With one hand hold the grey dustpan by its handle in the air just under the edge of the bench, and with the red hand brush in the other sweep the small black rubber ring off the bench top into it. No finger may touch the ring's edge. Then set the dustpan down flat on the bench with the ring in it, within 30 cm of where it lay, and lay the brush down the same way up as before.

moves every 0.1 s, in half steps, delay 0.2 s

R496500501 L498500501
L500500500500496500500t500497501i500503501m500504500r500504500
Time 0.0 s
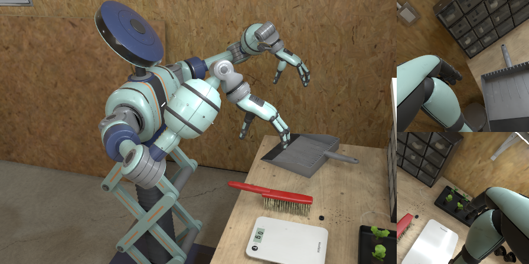C530 R533641476499600499593501464096t515488623i521606624m504606625r487607622e449644460 L577660607501600500406500535096t515512623i521394624m504394625r487393622e530652686

L507504498500492500500t500493501i500507501m500507500r500507500
L515508492498484499500t500490501i500510501m500510500r500510500
L524514488498476499500t500489500i500510500m500511500r500510500
R498498501 L531520485498470499500t500490500i500510500m500511500r500511500
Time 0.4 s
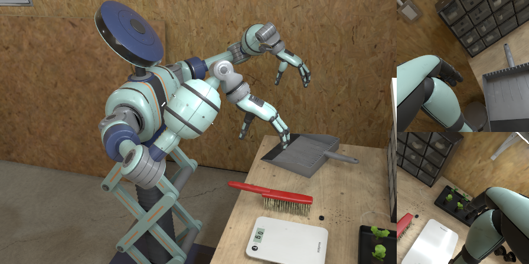C530 R533641476499600499593501464096t515488623i521606624m504606625r487607622e449644460 L579661606501600500404501529088t515505624i521402626m504401625r488400622e531652684

L535522485498468499500t500490500i500510500m500511500r500511500
L535522485498466499500t500489500i500510500m500511500r500511500
L535522485498464499500t500489500i500510500m500511500r500511500
L538524483498464499500t500489500i500511500m500511500r500511500
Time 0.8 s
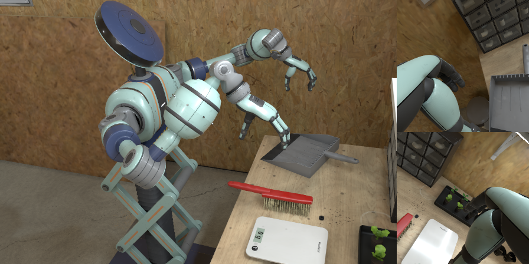C530 R533641476499600499593501464096t515488623i521606624m504606625r487607622e449644460 L588666603500600498400501505062t515492624i521415626m504415625r488415622e534653677

L538526483498464499500t500490500i500511500m500511500r500511500
L538526483498464499500t500491500i500505500m500505500r500505500
L536526483499464498500t500498500i500504500m500504500r500504500
L535526485499464498500t500497500e513502435
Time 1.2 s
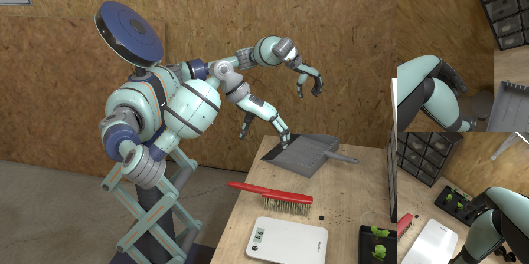C530 R533641476499600499593501464096t515488623i521606624m504606625r487607622e449644460 L596672599500600497403500478037t515479624i521427626m504428625r488427622e538654666

L535528485499464498500t500491498i500508499m500504499
L538528483497464497500t500499500i500501500m500501500
L538532483496466499500t500501500
L535536485498466499500
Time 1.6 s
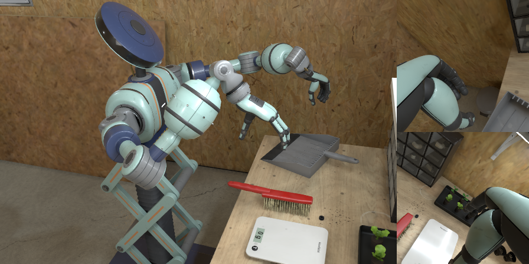C530 R533641476499600499593501464096t515488623i521606624m504606625r487607622e449644460 L605678595503600496412500452027t515473624i521433625m504431625r488429622e540655655

L533540484499464498500
L531544485499466498500
L524550488499472498500
L514548493501482498500
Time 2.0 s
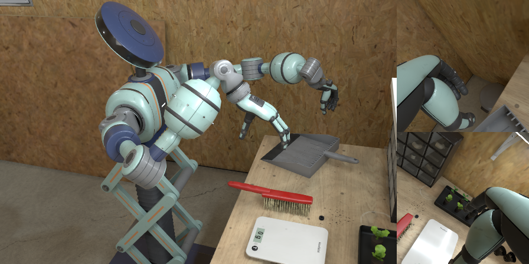C530 R533641476499600499593501464096t515488623i521606624m504606625r487607622e449644460 L614687591504600495428499431032t515477624i521430626m504430625r488429622e541657641

L502538499501492498500
L496524501
hold
hold
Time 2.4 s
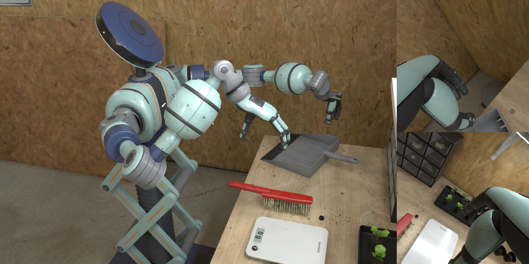C530 R533641476499600499593501464096t515488623i521606624m504606625r487607622e449644460 L617696590505600496434500425032t515477624i521430626m504430625r488429622e541661636

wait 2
L495500503
hold
L493498504
hold
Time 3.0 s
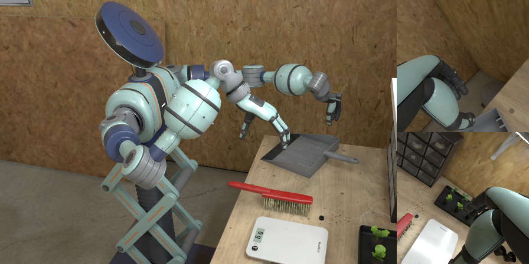C530 R533641476499600499593501464096t515488623i521606624m504606625r487607622e449644460 L617696590505600496434500425032t515477624i521430626m504430625r488429622e541661636

hold
L494502500i500501500
L493516502t500497500i500503500m500502500r500503500
L493536502t501491498i500506498m500503499
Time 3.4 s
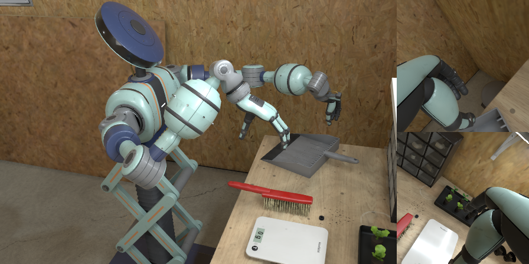C530 R533641476499600499593501464096t515488623i521606624m504606625r487607622e449644460 L617696590505600496434500425032t515477624i521430626m504430625r488429622e541661637

L493556504t500500501i500502500m500501500r500501500e497526479
L493566504t500499500i500501500r500501500e497528479
L493564502t501487497i500507499m500504499
L493558502t499500500i500499500m500501500
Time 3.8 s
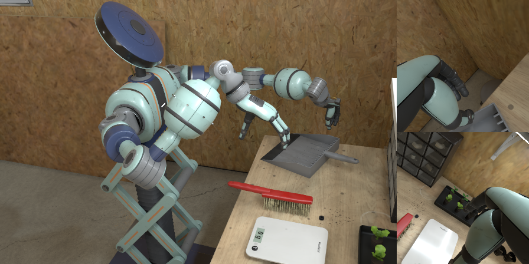C530 R533641476499600499593501464096t515488623i521606624m504606625r487607622e449644460 L616705590505600496434500425025t515473624i521434625m504432625r488431622e541666638

L494544500t499503501
L493532502t499508502
L495516503
L495504503
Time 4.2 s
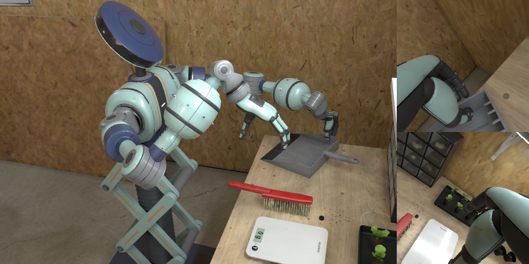C530 R533641476499600499593501464096t515488623i521606624m504606625r487607622e449644460 L616717590505600496434500425023t515472624i521434625m504433625r488432622e540672638

hold
hold
hold
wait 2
L494496500
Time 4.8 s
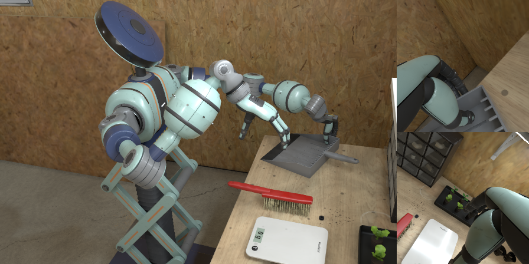C530 R533641476499600499593501464096t515488623i521606624m504606625r487607622e449644460 L616719590505600496434500425026t515474625i521433625m504433625r488432622e540672638

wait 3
Lt500495500i500503500m500503500r500503500
Lt500494500i500504500m500504500r500505500
Lt500494500i500504500m500505500r500505500
Lt500495500i500504500m500505500r500505500
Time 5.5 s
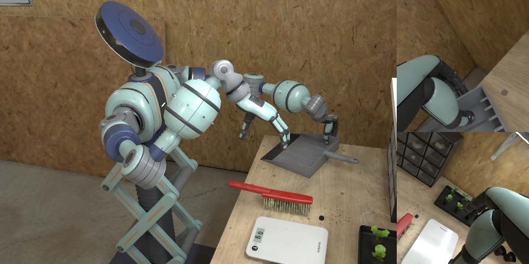C530 R533641476499600499593501464096t515488623i521606624m504606625r487607622e449644460 L616718590505600496434500425022t515471625i521434625m504435625r488434622e540672638

Lt500495500i500504500m500505500r500505500
Lt500495500i500504500m500505500r500505500
Lt500495500i500505500m500505500r500505500
Lt500495500i500505500m500505500r500505500
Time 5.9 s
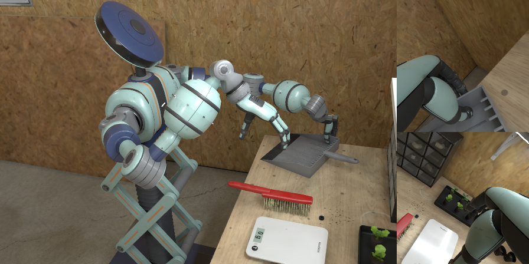C530 R533641476499600499593501464096t515488623i521606624m504606625r487607622e449644460 L616718590505600496434500425010t515465625i521439625m504441625r488440622e540672638

Lt500495500i500505500m500505500r500505500
Lt500496500i500505500m500501500r500505500
Lt500499499i500505500m500499499r500500499
Lt501488496i500504498m500503498r500503499
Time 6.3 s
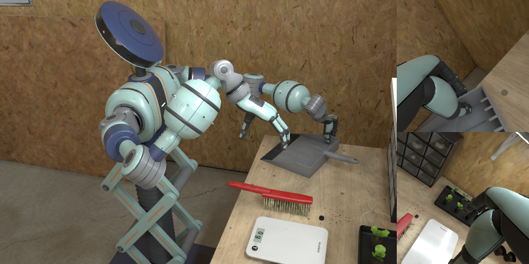C530 R533641476499600499593501464096t515488623i521606624m504606625r487607622e449644460 L616718590505600496434500425001t515461625i521445626m504445626r487446622e540672638

Lt503471487i499513493m500509496r501505498
Lt506458476i498521488m501513494r501506498
Lt507456472i498523487m501513493r501507497
Lm501513493
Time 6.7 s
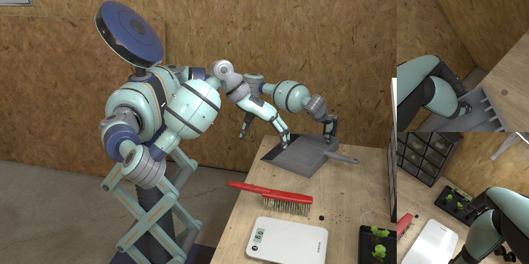C530 R533641476499600499593501464096t515488623i521606624m504606625r487607622e449644460 L616718590505600496434500425000t515459625i521447625m504446625r487446622e540672638

hold
Lt507458473r501507497
Li498524487
L496498499500502500500
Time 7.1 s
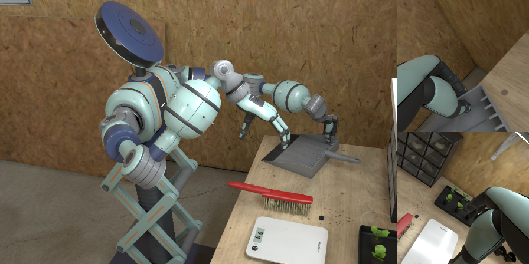C530 R533641476499600499593501464096t515488623i521606624m504606625r487607622e449644460 L616718590505600496434500425000t515458624i521446625m504446625r487447622e540672638

L497498495500508500500
L498498491498516499500
L499498487498524499500
L501498482500530500500
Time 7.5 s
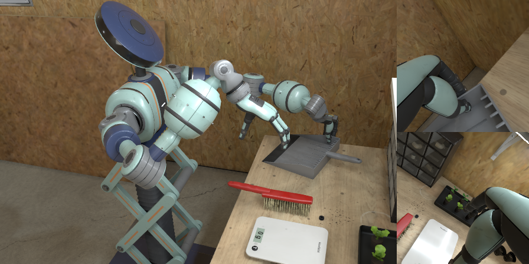C530 R533641476499600499593501464096t515488623i521606624m504606625r487607622e449644460 L616718589505600496431500428000t516458624i521446625m504447625r487448621e540672639

L500498477500534500500
L500498477500534500500
L499498479500534500500t504459474i498527486r500502499
L499498479498534499500
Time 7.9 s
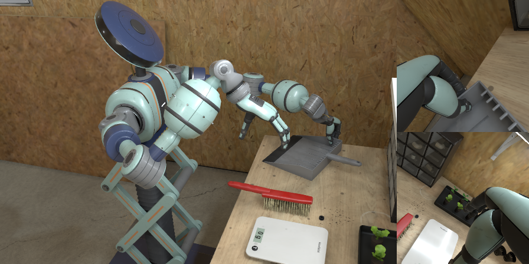C530 R533641476499600499593501464096t515488623i521606624m504606625r487607622e449644460 L617718585504600495416500446000t517457624i521445625m504448624r488451620e540673641

L498498477498534499500
L496498476499534502500i498528485r501502499e499498479
L496498476499536502500e499496481
L495498474500536500500
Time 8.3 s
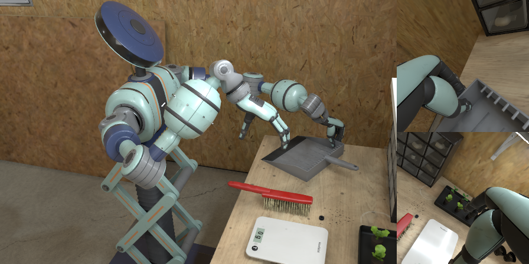C530 R533641476499600499593501464096t515488623i521606624m504606625r487607622e449644460 L618718579503600494405500468000t517457624i521444626m504449624r488453619e540673643

L494498469500534500500
L491498464498534499500
L488498460498536499500t502460474m501509495
L486498461500536500500
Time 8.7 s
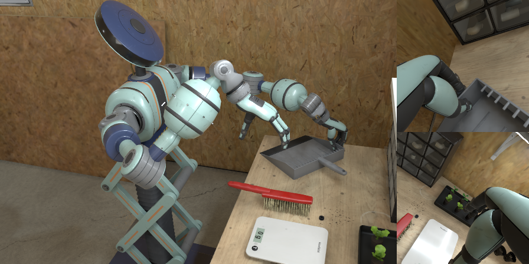C530 R533641476499600499593501464096t515488623i521606624m504606625r487607622e449644460 L617718573501600493400500494000t518457624i521444626m504449624r489454619e540673643

L484498460499534502500
L479498461499534502500
L477498463500534500500t500460475
L476498467500534500500
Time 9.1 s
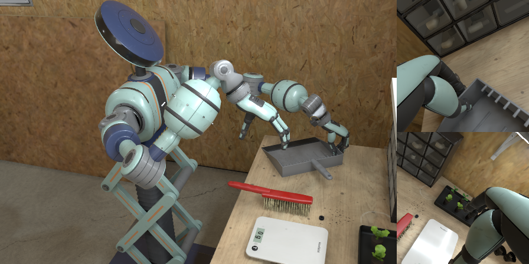C530 R533641476499600499593501464096t515488623i521606624m504606625r487607622e449644460 L615718564499600493402500520000t518457624i521444626m506449624r489454619e540673641

L475498469500532500500
L478498473498526499500
L482498483499518502500
L486498490499512502500
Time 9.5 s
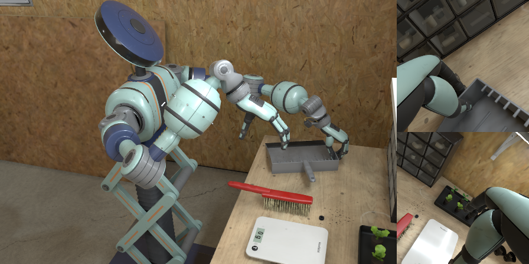C530 R533641476499600499593501464096t515488623i521606624m504606625r487607622e449644460 L611718556498600494410500543000t518457624i521444626m506449624r489454619e540674639

hold
hold
hold
hold
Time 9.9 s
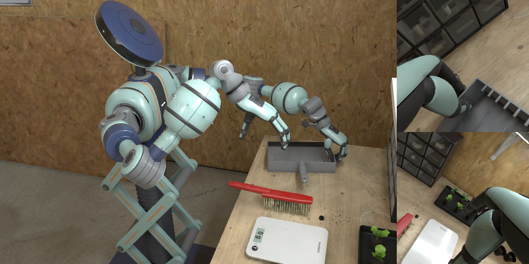C530 R533641476499600499593501464096t515488623i521606624m504606625r487607622e449644460 L609718554497600494413500549000t518457624i521444626m506449624r489454619e540675639

hold
hold
L497500505t499460475i497528484
hold
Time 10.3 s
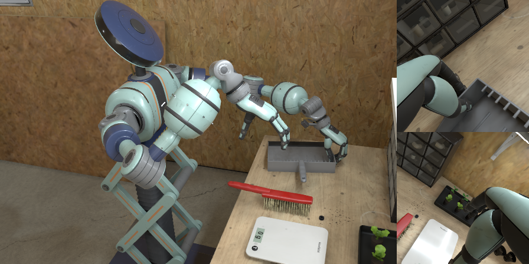C530 R533641476499600499593501464096t515488623i521606624m504606625r487607622e449644460 L609718554497600494413500549000t518457624i521444626m506449624r489454619e540675639

hold
hold
Lt498478490i498515494m499505498
Lt500499500i500500501m500501500
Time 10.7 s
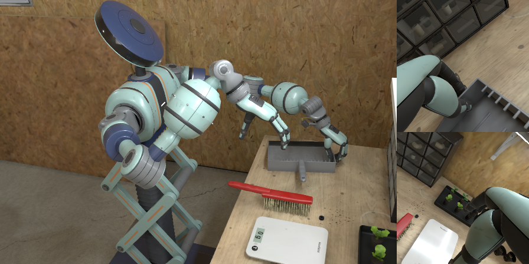C530 R533641476499600499593501464096t515488623i521606624m504606625r487607622e449644460 L610718555497600494413500549000t518458624i522444625m506449624r489454619e540675639

Lt500501500i500499500m500499500r500499500
hold
Lt499500499i500499499m500499499r500498500
L494498500m500499500r500498500
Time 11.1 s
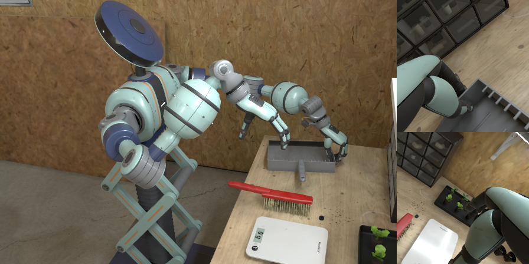C530 R533641476499600499593501464096t515488623i521606624m504606625r487607622e449644460 L610718555496600494413500549000t519460625i521443626m506448624r489453619e540675639

Lt499504499i500495500m501494500r500494501
Lt498510500i500491500m500490501r499490502
Lt497513500i500489500m499487501r499486502
Lt498511500i500491500m498489501r499489501
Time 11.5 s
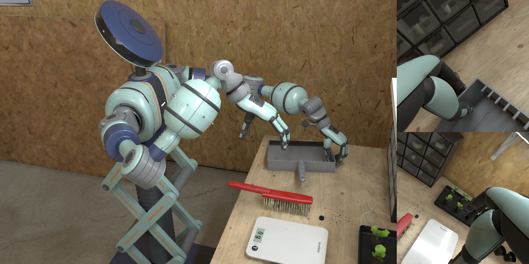C530 R533641476499600499593501464096t515488623i521606624m504606625r487607622e449644460 L609719555496600494413500549009t518464624i521438626m507442624r489447620e540675639

Li500496500r500489501
Li500501500m499498500r500493501
Lm499500500
hold
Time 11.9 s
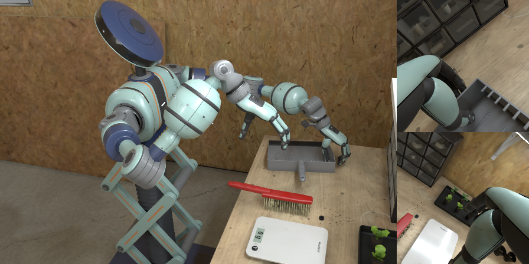C530 R533641476499600499593501464096t515488623i521606624m504606625r487607622e449644460 L609719555496600494413500549029t516475624i521430626m505431625r488433621e540675639

L496488501
L496472501
L495452503e503472474
L495434503
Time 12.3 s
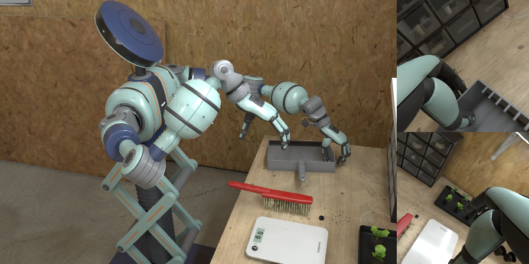C530 R533641476499600499593501464096t515488623i521606624m504606625r487607622e449644460 L609716554496600494413500549028t516475624i521432626m504432625r488431622e540674639

L495420503
L494418500
L494430500
L496448501
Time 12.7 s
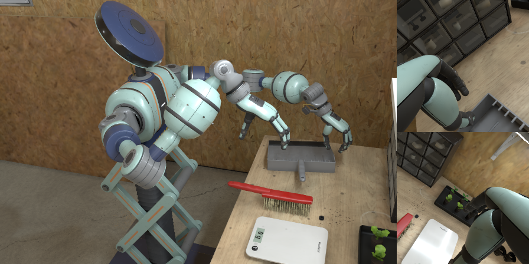C530 R533641476499600499593501464096t515488623i521606624m504606625r487607622e449644460 L609701555497600494413500549028t516475624i521432626m504432625r488431622e541665638

L495470503
L495488503
hold
hold
